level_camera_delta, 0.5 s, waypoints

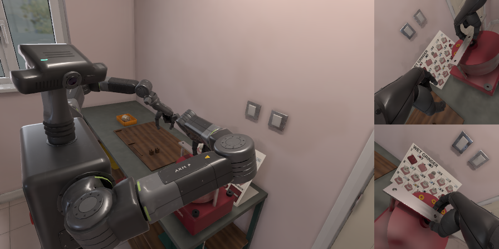R 101 516 780, -2 100 0, 79 1 61, 26, tips 15 27 124, 23 68 125, 6 68 125, -10 43 56, -22 42 51. L -74 479 962, 0 100 0, -99 0 -15, 29, tips 15 -16 124, 15 -77 125, 6 -44 74, -10 -40 66, -22 -39 60. Base. Camera 812, 4 43 90, 100 -8 0

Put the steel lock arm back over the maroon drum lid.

R502501501500500500485t503527490i498486496m500487495r500500501l501500500 L500500500500500500501t500499500i500500500m500500500r500500500l500500500 B500500500
